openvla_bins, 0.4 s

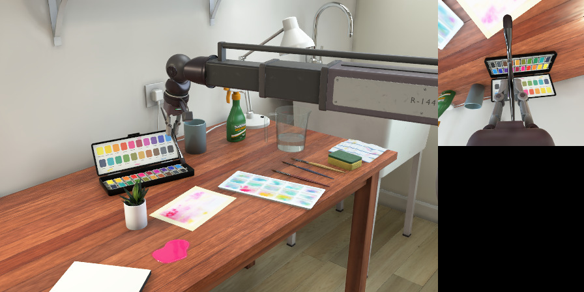R -134 -43 1306, -16 83 53, -88 13 -46, 8. Camera 613, -2 -93 -36

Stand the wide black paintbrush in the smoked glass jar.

86 95 182 165 115 146 21
